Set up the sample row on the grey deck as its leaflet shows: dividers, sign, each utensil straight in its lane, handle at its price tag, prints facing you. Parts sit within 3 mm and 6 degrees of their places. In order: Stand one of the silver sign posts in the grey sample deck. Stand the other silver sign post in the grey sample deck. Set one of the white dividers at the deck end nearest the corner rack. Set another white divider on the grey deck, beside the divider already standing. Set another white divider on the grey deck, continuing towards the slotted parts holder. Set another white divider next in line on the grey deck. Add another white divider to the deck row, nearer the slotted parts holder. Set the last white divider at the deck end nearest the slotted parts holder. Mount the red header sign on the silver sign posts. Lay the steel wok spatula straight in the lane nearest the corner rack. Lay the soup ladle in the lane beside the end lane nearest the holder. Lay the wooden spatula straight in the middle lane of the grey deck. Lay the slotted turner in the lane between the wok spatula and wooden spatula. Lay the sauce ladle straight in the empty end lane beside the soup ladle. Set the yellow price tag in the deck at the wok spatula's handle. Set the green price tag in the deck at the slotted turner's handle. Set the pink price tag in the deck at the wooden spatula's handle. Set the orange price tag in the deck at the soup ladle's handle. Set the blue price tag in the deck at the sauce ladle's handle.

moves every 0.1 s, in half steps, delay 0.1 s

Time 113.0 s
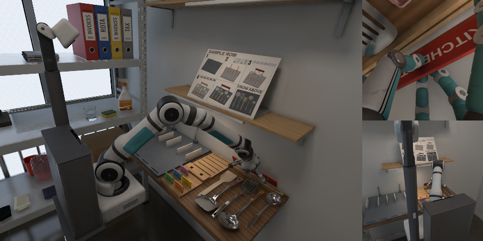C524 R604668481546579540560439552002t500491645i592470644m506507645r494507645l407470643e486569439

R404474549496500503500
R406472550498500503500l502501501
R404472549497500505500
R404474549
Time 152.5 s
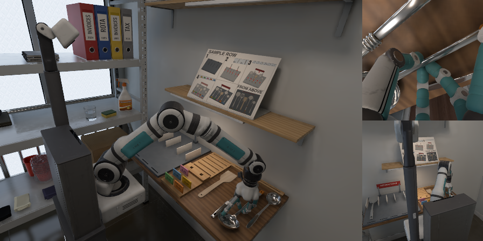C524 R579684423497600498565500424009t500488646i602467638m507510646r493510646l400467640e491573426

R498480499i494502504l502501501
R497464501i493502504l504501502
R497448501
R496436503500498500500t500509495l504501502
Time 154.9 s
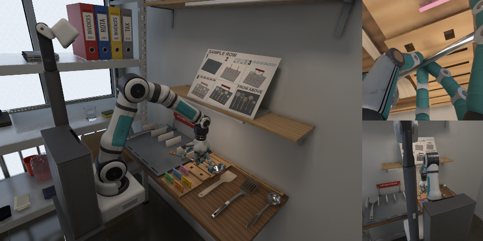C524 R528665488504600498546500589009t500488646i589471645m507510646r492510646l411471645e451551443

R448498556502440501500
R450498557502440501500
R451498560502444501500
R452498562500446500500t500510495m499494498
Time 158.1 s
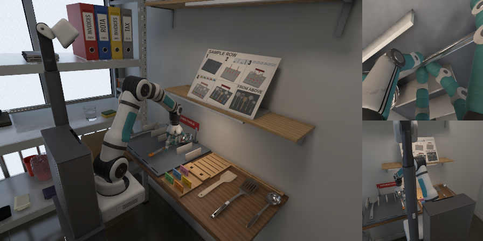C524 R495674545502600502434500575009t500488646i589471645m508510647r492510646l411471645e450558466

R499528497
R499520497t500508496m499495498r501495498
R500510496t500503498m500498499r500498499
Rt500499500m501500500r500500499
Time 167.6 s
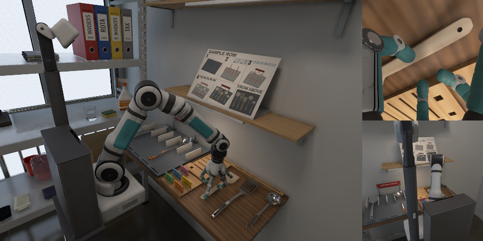C524 R548677454500600500429500571042t500470633i611464631m517522633r483523633l390464632e467556437

Ri504499497m500501500
Ri502499498l497499497
Rt500501500i503499497r500501500
hold
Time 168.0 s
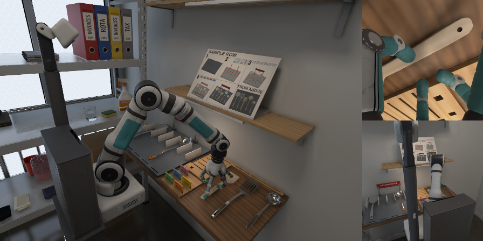C524 R548677454500600500429500571040t500472633i612464630m516523633r484522632l387463629e467556437

hold
R497510498
R497530498
R497544498
R498546499
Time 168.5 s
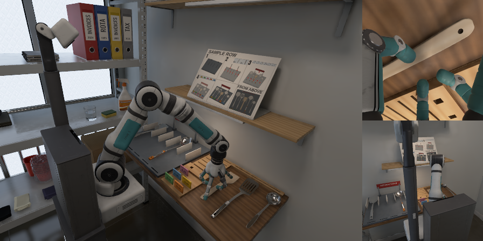C524 R548680454500600500429500571040t500472633i613463629m516523633r484523632l387463629e468557437

R498540499
R498528499
R497516498
hold
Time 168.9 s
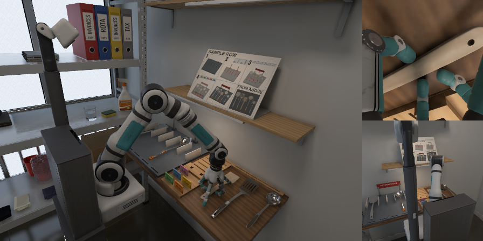C524 R548689454499600500429500571040t500472633i613463629m516523633r484523632l387463629e473560438

R498502499
hold
Rm500500501
Rr499500501
R498500499m501500501
Rt500503501m498497501r502497501
Rt500505500m498496500r503496500
Rm497496500
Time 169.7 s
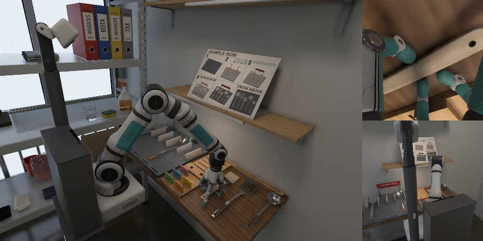C524 R548689454500600500429500571037t500474633i613463629m515522633r485521633l387463629e473560438

Rt500504500m497496500r503496500
Rt500504500m497496500r503496500
R498500499t500498500m501500500
Rt500498500m501501500
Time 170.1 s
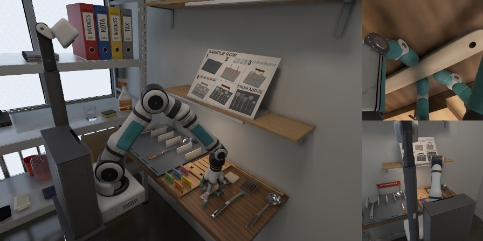C524 R548689454500600500429500571028t500478633i613463629m513518633r488517632l387463629e473560438

Rt500502499i499500501m499498499l502500501
Rt500505498i495502504m497496499r501498499l505501504
Rt500507497i494502505m497495498r501497498l506502505
Ri494502505l506502505
Ri494502505r502496497l506502505
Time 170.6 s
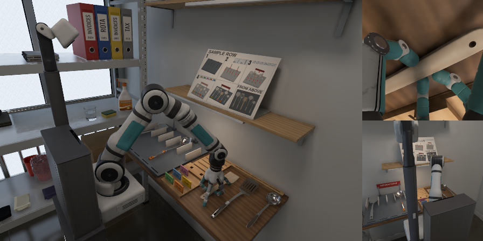C524 R548689454500600500429500571026t500479632i608465633m512518632r489516632l392465633e473560438

Ri494502505l506502505
Ri494502505l506502505
hold
R498494499
R498482499i494502505r501496498l506502505
R498466499i494502505l506502504
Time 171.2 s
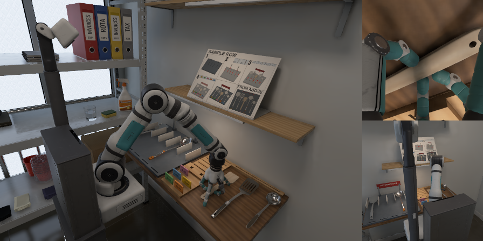C524 R548688454500600500429500571025t500479632i604466637m512517632r489516632l395466636e472559438

R498450499i495501503m499495498l506502504
R498442499i498501501l506502504
R498442499l507502504
R498458499
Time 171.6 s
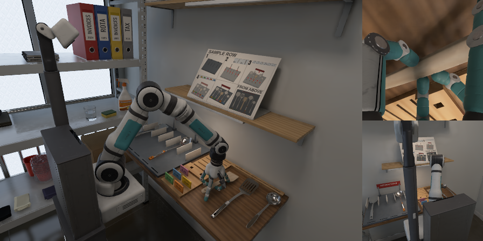C524 R548680454500600500429500571025t500478632i596469642m512517632r489516632l402468641e468557437

hold
Rl503501501
hold
Rl503501501
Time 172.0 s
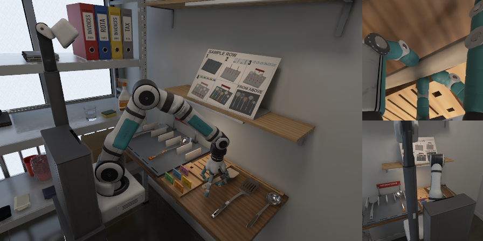C524 R548675454500600500429500571025t500478632i595470643m512517632r489516632l408470644e465555436

R493488505
R481472517
R469456531
R461446542
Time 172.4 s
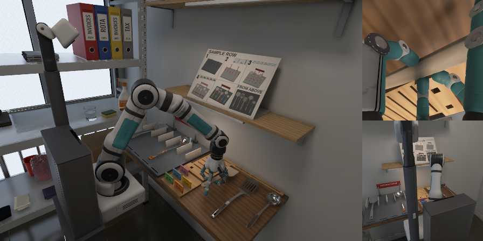C524 R545671457500600500429500571025t500478632i595470643m512517632r489516632l411471645e460553437

R447456555
R429476566
R421492573
R419496576m500495498r500495498
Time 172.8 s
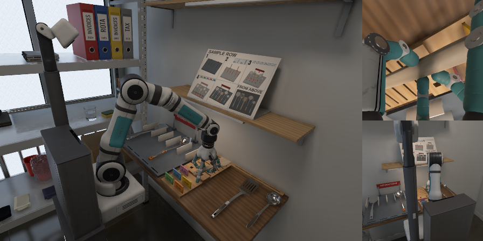C524 R533664470500600499429500571025t500478632i595470643m512517632r489516632l411471645e449550437

R418498578502502501500
R418500578
R419500576
R421498577
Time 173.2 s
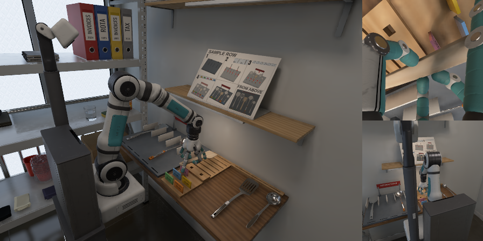C524 R517664485500600499430501571025t500478632i595470643m512517632r489516632l411471645e443549438

R421498577502502501500
R420498579
R420500579
R421500577
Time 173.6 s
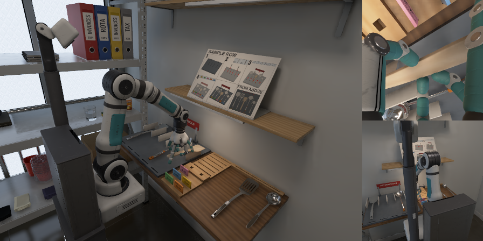C524 R497664505501600499431501572025t500478632i595470643m512517632r489516632l411471645e438548441

R424500575502502501500
R428498572
R433500568
R435500563
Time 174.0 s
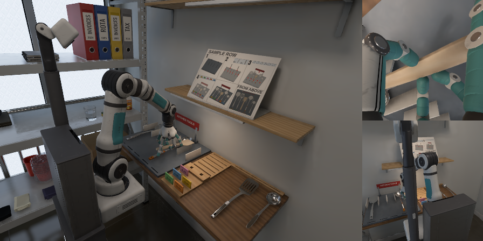C524 R483664519501600499431501573025t500478632i595470643m512517632r489516632l411471645e437549444

R438500562
R438500562r499495497
R438502562
R439500560
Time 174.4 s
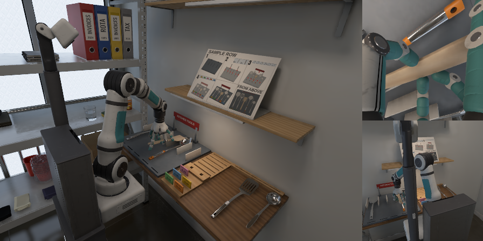C524 R469664533501600499431501573025t500478632i595470643m512517632r489515632l411471645e437550451

R447500550
R458500538
R474498522
hold
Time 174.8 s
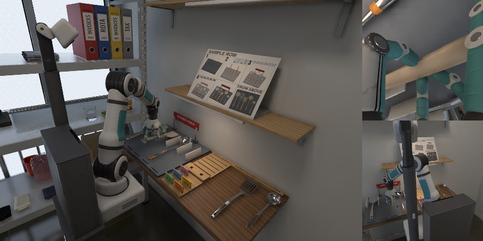C524 R457665545500600499431501573025t500478632i595470643m512517632r489515632l411471645e435552459

hold
hold
hold
R499498497500502500500m501496499
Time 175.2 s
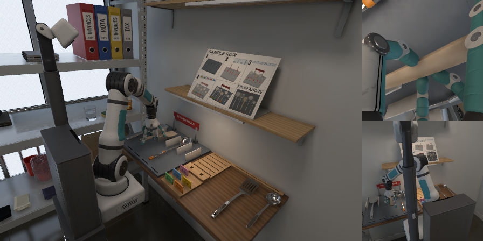C524 R456665546500600500431500573025t500478632i595470643m512517632r489515632l411471645e435553459

R502498497
hold
hold
R499500497
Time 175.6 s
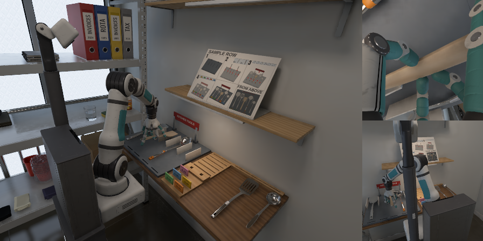C524 R456665546500600500432500573025t500478632i595470643m512517632r489515632l411471645e435553459

R497516496500498500500
R497532496
R499542497
R500544496
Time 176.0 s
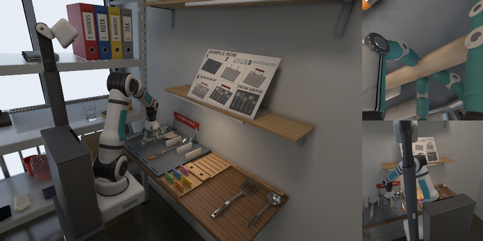C524 R456671546500600499431500573025t500478632i595470643m512517632r489515632l411471645e436554462

R500546496
R499544497
R499540497
R499534497
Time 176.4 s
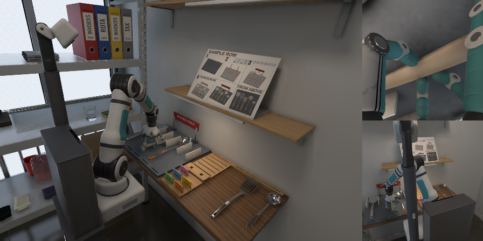C524 R456681546500600499431500573025t500478632i595470643m512517632r489515632l411471645e437556467

R501526498
R501520498t500504497i503499498r499497499
R500518496t500502499i501500500m500499499r500499500
Rt500499500i499501501m500501500r500501500
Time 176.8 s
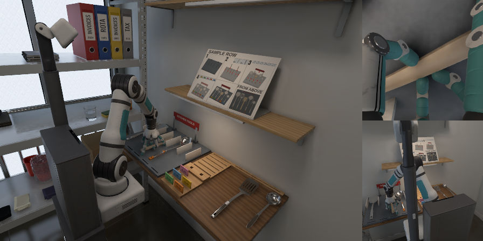C524 R456684546501600500431501573026t500478633i597469642m512517633r489515632l409470644e437557469

R500516496r499501500
Ri499501501m501501500
Rt500499499r499501500
Rt500497499i499500500m503503499r497504500l498500499
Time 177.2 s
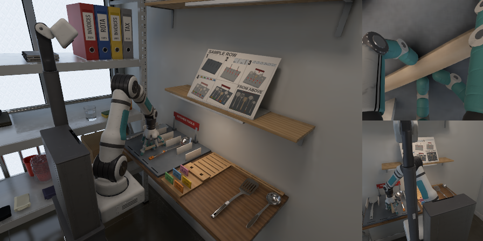C524 R456684546502600500431502573028t500476633i599468641m513518633r488517632l409469643e437557469

Rt500494500i502499498m504504500r495506501l491498496
Rt500496500i508497494r496505501l487497493
Rt500499500i513496489l487497491
Ri513496489l487496489
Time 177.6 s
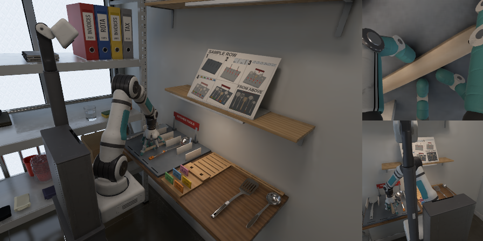C524 R456685546501600499431501573040t500471632i605466636m517522633r484522633l395466635e438558470

Rl489497491
Ri508497492l491497492
Ri503499497l499499499
Rl503500502
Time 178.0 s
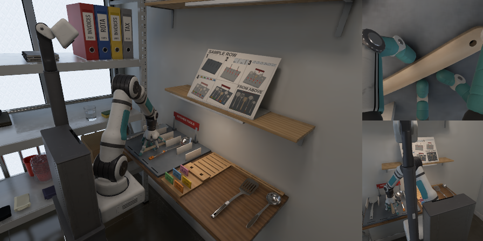C524 R456685546500600500431500573040t500472632i613463629m517522632r484522632l385462627e438558470

R500498496l503501503
R500482496m500501501r500501501
R500460496
R501440498
R503430495
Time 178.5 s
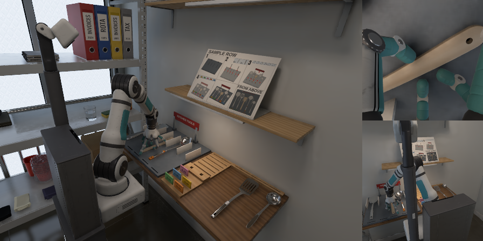C524 R456680545500600500431500573040t500472632i612464630m517523633r484523633l387463629e437555465

R513430484m500500499
R522436473
R523450471
R517464477
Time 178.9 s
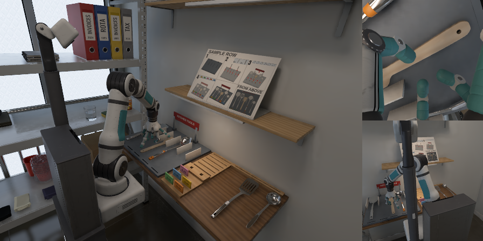C524 R459666542500600500431500573040t500472632i612464630m516523632r484523633l387463629e436552456

R510482487
hold
R499498497
hold
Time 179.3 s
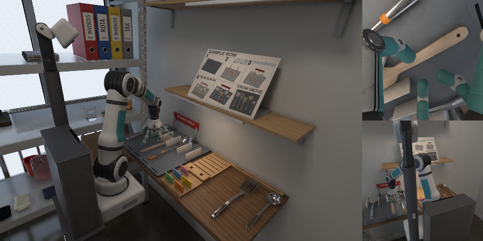C524 R461663540500600500431500573040t500472632i612464630m516523632r484523633l387463629e436551454

Ri501500499m500500501
Rt500493506i497501502m504506506r496506505l504501503
Rt500477514i489503509m515521515r485521514l512504510
Rt500458515i481506513m526535515r474535515l521507514
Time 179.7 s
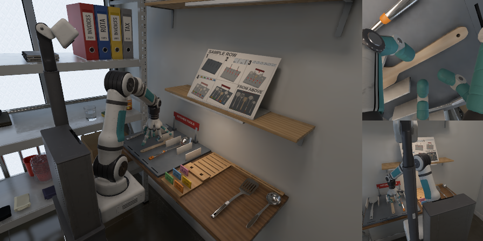C524 R461663540500600500431500573059t500463640i606466635m522530640r478530640l391465633e436551454

Rt500452508i481506511m530541507r470541507l522507514
Rt500466501i487504506m520527500r480527500l516505509
Rt500480497i495502501m512516497r488516497
Ri500500498
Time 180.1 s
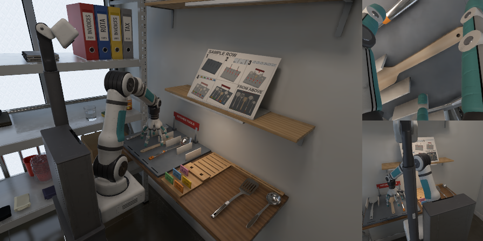C524 R461663540500600500431500573156t500414648i584473649m551570648r449570648l413472646e436551454

Rm502503499
R503500495t500504500i500500498m499499500r501499500l503501500
R517500477500502500500t500510500i496501499m497496500r503495500l506502500
R535500458500506500500t500512500i493502500m495494500r505493500l508503500
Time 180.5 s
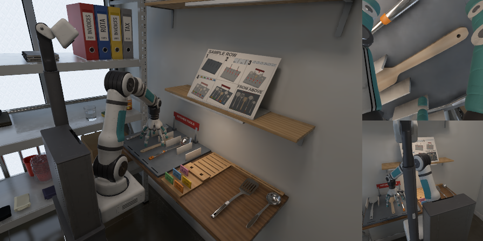C524 R462663538500600499432500573156t500416647i583473647m551571647r449571647l417473647e436551454

R557500435500510500500t500509500i491503500m494492500r506492500l509503500
R572502421500512500500t500506500i491503500m494492500r506492500l509503500
R579504411501514498500t500505500i490503500m494492500r506492500l510503500
R580504410501516498500i490503499m494492499r506492499l510503499
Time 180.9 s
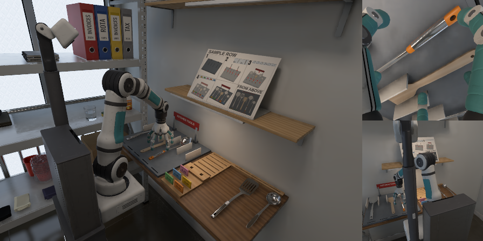C524 R477664523500600500438500579132t500427647i571477647m544560647r456560647l429477647e437549445

R580502410500514500500t500504500i490503500m494492500r506492500l510503500
R580500410498514499500t500506500i490504500m494492500r506492500l510503500
R581502408498514499500t500507500i490504500m494491500r506491500l510503500
R583500409498514499500t500507500i489504500m494491500r507491500l511503500
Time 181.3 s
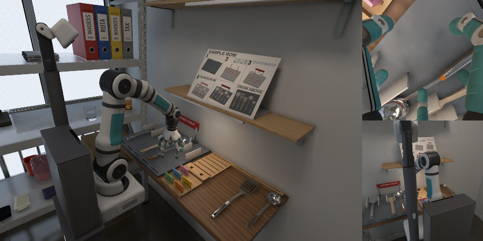C524 R494664504499600501447499585111t500434647i558481647m536550647r464550647l442481647e437548439

R583500409498516499500t500508500i489503500m494491500r507491500l511504500
R582500410499516497500t500508500i489503500m493491500r507491500l511504500
R582500410499514497500t500508500i489503500m493491500r507491500l511504500
R583498409498514499500t500508500i489504500m493491500r507491500l511504500
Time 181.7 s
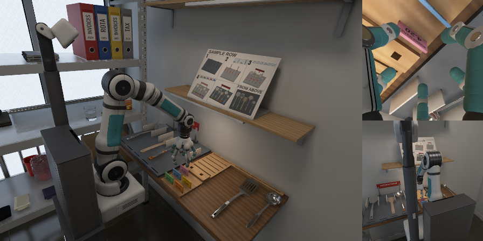C524 R512665484500600501457499590086t500444647i545485647m528539647r472539647l455485647e440548436

R583498409498514499500t500509500i489504500m493490500r507490500l511503500
R583500409498514499500t500510500i495502500m497495500r503495500l505502500
R580504410497514498500t500511500i495501500m497495500r503495500l505501500
R578506413497514498500t500511500i497501500l503501500
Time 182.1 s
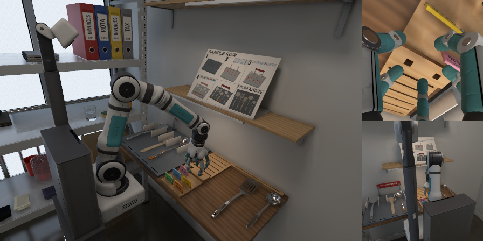C524 R529665465499600500467499594065t500456647i536488647m523531647r478531647l464488647e448549435

R575508418498514499500t500503499i496501499m497496499r503496499l504501499
R571508425497512501500t500505498i491503497m494492497r505493497l509503497
R568510428497512501500t500504500i500500501m499500500r500500499l501500500
R565512429497512501500t500503500i499501500m499498500r501498500l502501500
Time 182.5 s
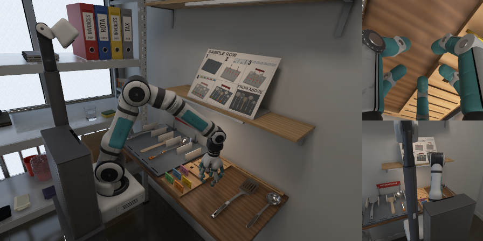C524 R545667448498600500476500597050t500463646i530490645m518525645r481525645l470490645e460553434

R565514429497512501500t500505498i495502498m497496498r503496498l505502498
R561514431496510500500t500501500i502499500m502502500r498502501l497499500
R550512443497508498500t500499501m503504501l495498501
R537508459498508499500i505498502
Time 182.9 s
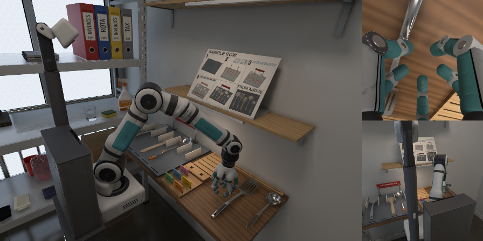C524 R558670434497600498484502599051t500465646i531490646m519527646r480527646l469490646e471558430

R520504477r499502501
hold
hold
hold
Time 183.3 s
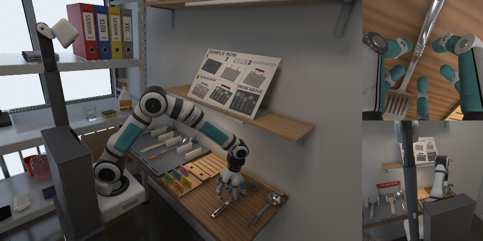C524 R561671431497600498486502599055t500464647i533489647m521529646r479529647l466489646e474559430

hold
hold
R496498500
R495498502
hold
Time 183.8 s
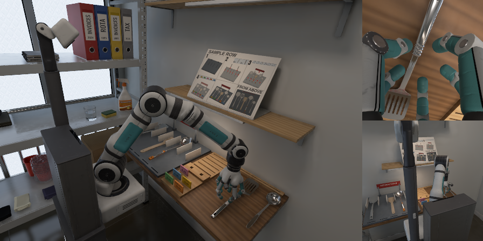C524 R561671431497600498486502599055t500464647i533489647m521529646r479529647l466489646e473559430

hold
hold
R498514499
R497530501
R497538501
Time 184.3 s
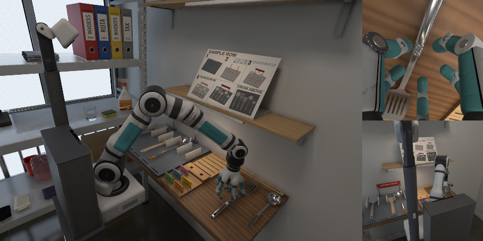C524 R561672431497600498486502599055t500464647i533489647m521529646r479529647l466489646e474560430

R498538499
R498536499
R497530501
R497518501
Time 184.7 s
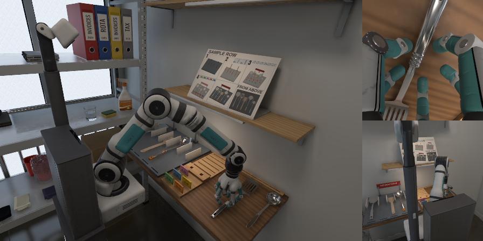C524 R561681432497600498486502599055t500464647i533489647m521529646r479529647l466489646e477562430

hold
hold
Rt500502500i498501500m499499500r501498500l501500500
Rt500505500i495502500m497496500r503496500l504501500
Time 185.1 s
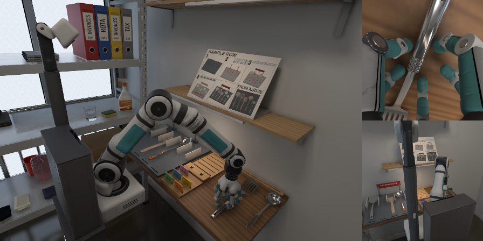C524 R560683432497600498486502599054t500465647i533489647m521528646r479528647l466489646e479563430

Rt500505500r503496500
Rt500505500i495502500m497496500r503496500l504502500
Rt500505500i495502500m497496500r503496500l504502500
Rt500505500i495502500m497496500r503496500l504502500
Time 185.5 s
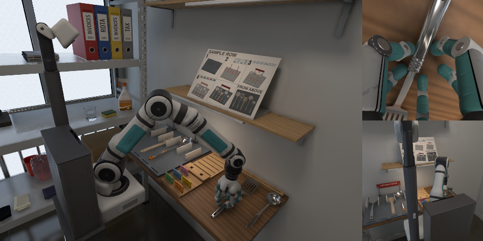C524 R561683432497600498486502599044t500471647i528491647m518524647r482524647l470490646e479563430

Rt500505500i495501500m497496500r503495500l504501500
Rt500499500i494501500m497496500r504495500l504501500
Ri493501499m497496500r504495499l500499500
Ri493501499m497496500r504495500
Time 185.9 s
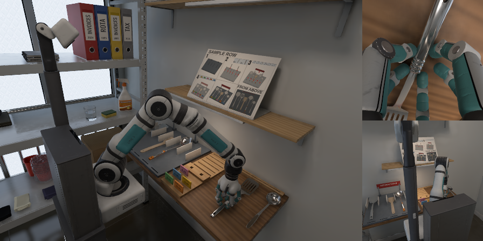C524 R561683432497600498486502599033t500472647i523494648m514519647r487518647l473491647e479563430

Ri493501499m497496500r503496500
Ri494501500m497496500r503496500
Ri494501500m497496500r504495500
Ri493501500m497496500r501499500
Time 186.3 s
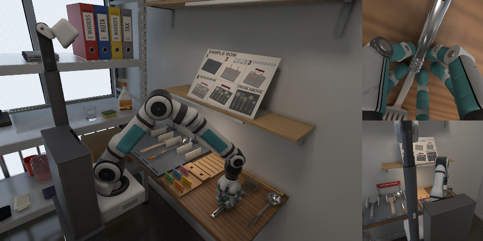C524 R561683432497600498486502599028t500471647i518496648m511515647r490514647l472490647e479563430

Ri492501499m497495500
Ri492501499m497495500r499500499
Ri491501498m496495499
Ri497500498m496495499
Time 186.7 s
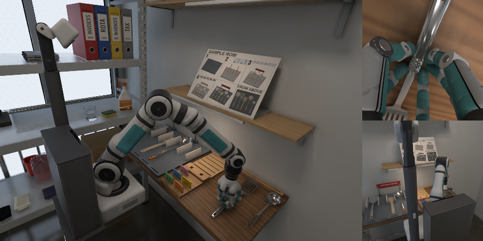C524 R560683432497600498486502599023t500471647i513497649m507510647r491514647l471490647e479563430

Rm496494500
Rm496494502
Rt500504498i491501496m496493499r503496498l505502498
Rt500510496i484504492m494490490r507490494l512505495
